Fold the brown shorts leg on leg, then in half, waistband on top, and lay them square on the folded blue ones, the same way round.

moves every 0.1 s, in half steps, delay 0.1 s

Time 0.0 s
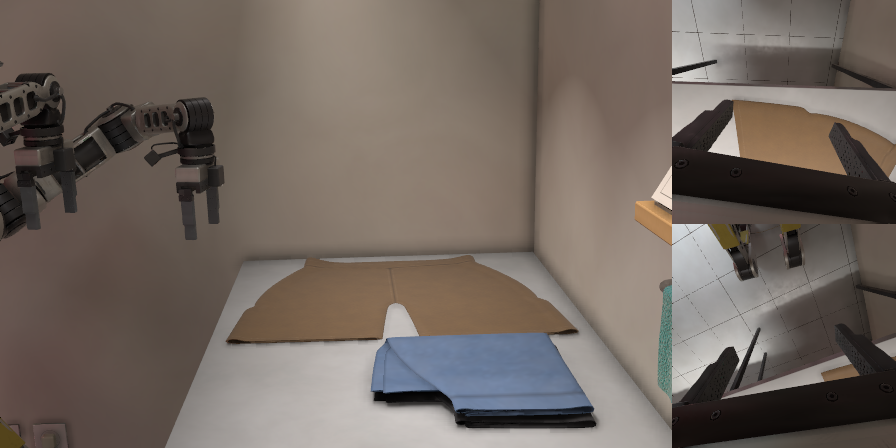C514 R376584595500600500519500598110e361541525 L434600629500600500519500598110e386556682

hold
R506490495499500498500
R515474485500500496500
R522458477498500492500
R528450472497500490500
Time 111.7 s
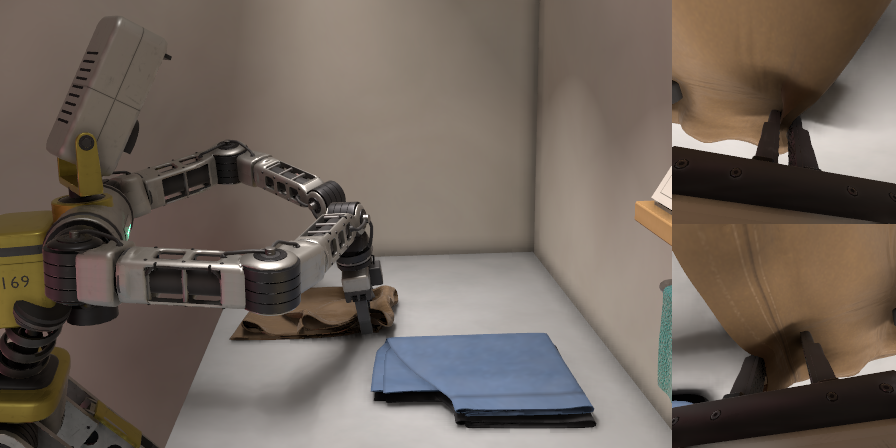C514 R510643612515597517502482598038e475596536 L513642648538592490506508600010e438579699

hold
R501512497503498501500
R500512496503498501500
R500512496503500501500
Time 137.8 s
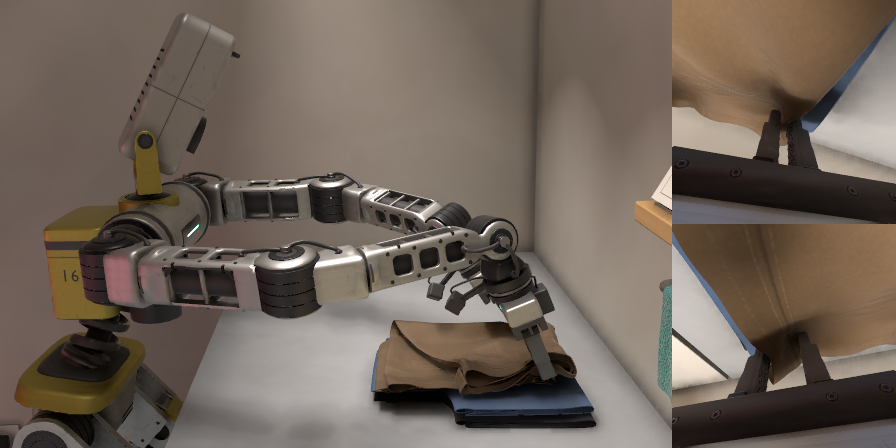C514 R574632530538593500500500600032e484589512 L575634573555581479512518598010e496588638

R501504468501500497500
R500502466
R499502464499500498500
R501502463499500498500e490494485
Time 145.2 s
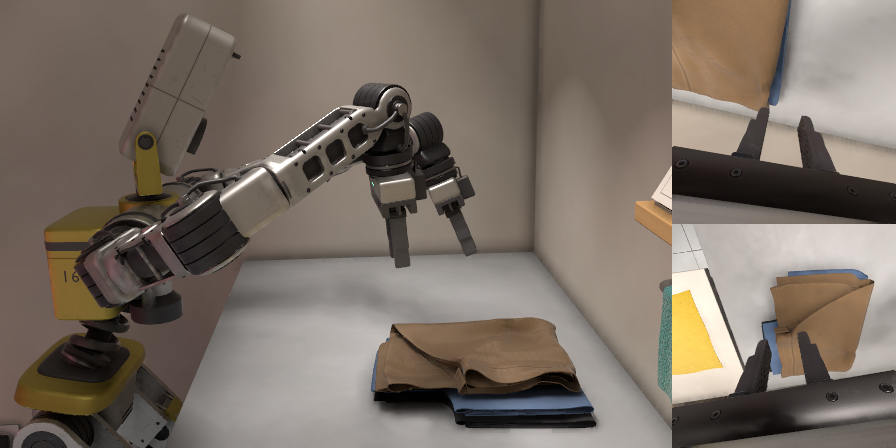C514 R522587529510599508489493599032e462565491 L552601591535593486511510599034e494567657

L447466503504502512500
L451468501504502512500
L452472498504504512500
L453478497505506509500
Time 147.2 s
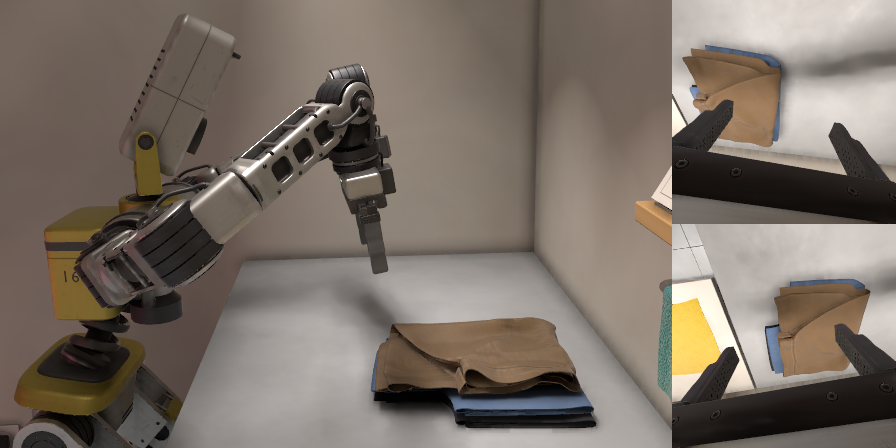C514 R510584527517598509488493599110e453567483 L513584593520598490518507598110e489557664

R460490492501500493500 L460490514500502496500
R465490493502500495500 L465490511
R472492494503500496500 L471492509499500498500
R485496497501500497500 L485496506e491490509
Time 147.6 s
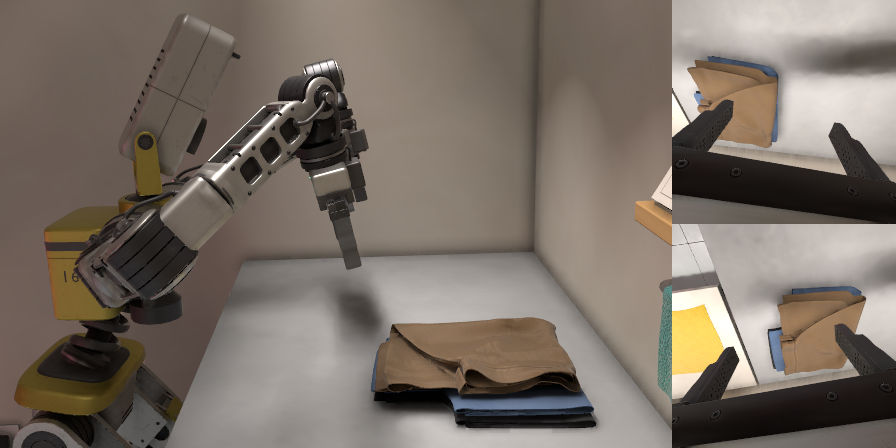C514 R502582526521597510488493599110e446568479 L505582595522597489519507598110e487555668

Re493494499 L495500503
L500500500
R500500500
hold
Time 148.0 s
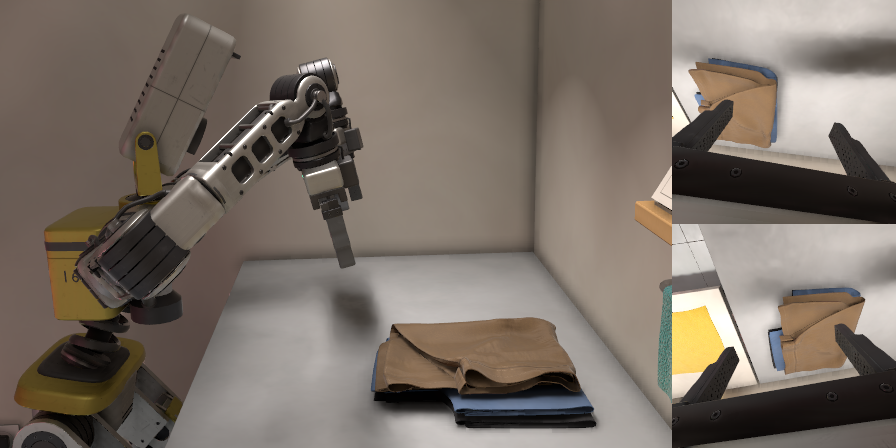C514 R502582525522597510488493599110e445568479 L504582595522597489519507598110e486554669

hold
hold
hold
hold
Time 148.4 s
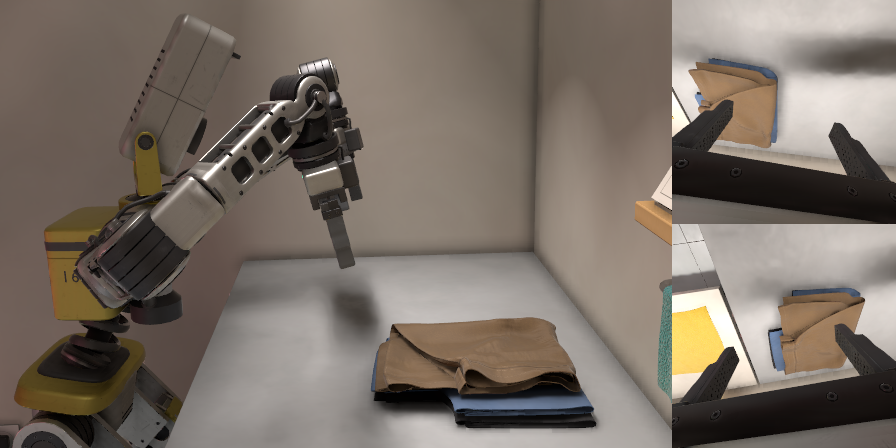C514 R502582525522597510488493599110e445568479 L504582595522597489519507598110e486554669

hold
hold
hold
hold
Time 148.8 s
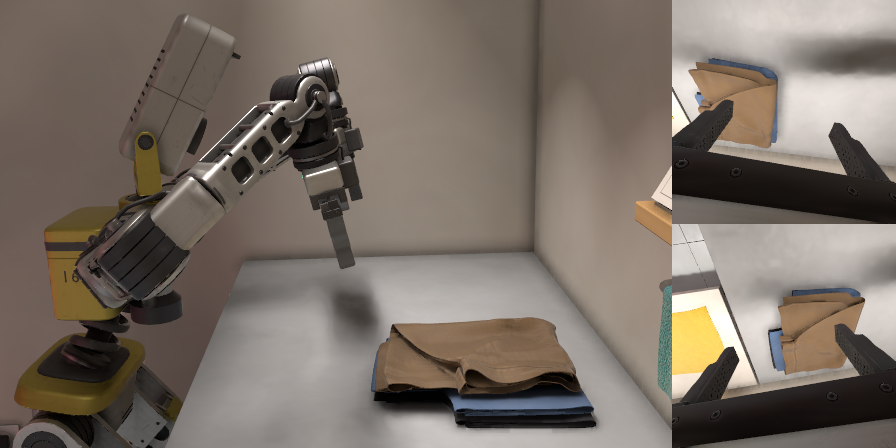C514 R502582525522597510488493599110e445568479 L504582595522597489519507598110e486554669

done
